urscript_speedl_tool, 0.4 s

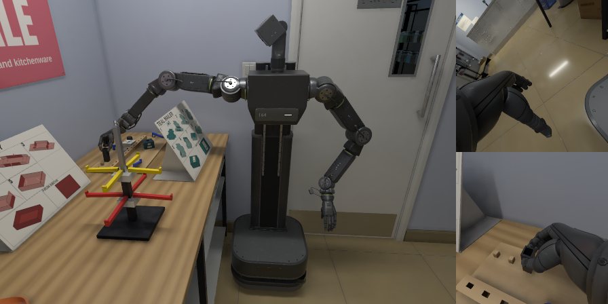R -620 515 1256, -5 79 -62, -100 0 8, 17, tips 14 23 104, 17 53 106, 4 53 105, -8 34 56, -18 33 50. L 480 894 1144, 0 100 0, 9 0 100, 81, tips 13 10 103, 18 -89 104, 3 -90 105, -11 -90 102, -24 -88 86. Base. Camera 1386, -1 39 92, 100 2 0

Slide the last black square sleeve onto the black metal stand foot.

speedl(in_tool([0.081, -0.010, -0.055, 0.00, 0.05, 0.00]), a=5) # right
rq_move(247) # right
set_thumb([0.000, 0.000, 0.000]) # right
set_index([0.000, 0.000, 0.000]) # right
set_middle([0.000, 0.000, 0.000]) # right
set_ring([0.000, 0.000, 0.000]) # right
set_little([0.000, 0.000, 0.000]) # right
speedl(in_tool([0.000, 0.000, 0.000, 0.00, 0.00, 0.00]), a=5) # left
rq_move(0) # left
set_thumb([0.000, 0.000, 0.000]) # left
set_index([0.000, 0.000, 0.000]) # left
set_middle([0.000, 0.000, 0.000]) # left
set_ring([0.000, 0.000, 0.000]) # left
set_little([0.000, 0.000, 0.000]) # left
set_base([0.000, 0.000, 0.000])
